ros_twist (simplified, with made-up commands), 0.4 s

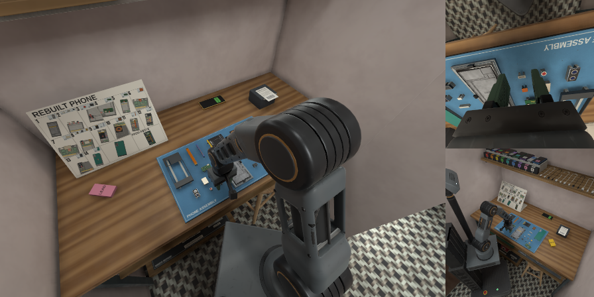R 328 234 57, 0 -1 -100, -65 76 -1, 42. Base. Head 10 53. Camera 14 180 696, 60 10 -80, 17 -99 0

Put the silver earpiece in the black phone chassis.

twist: {linear: {x: -0.004, y: 0.003, z: -0.008}, angular: {x: 0.00, y: 0.00, z: 0.00}}
gripper: {position: 0.028}
cmd_vel: {linear: {x: 0.000, y: 0.000}, angular: {z: 0.000}}
head: {pan: 0.00, tilt: 0.00}
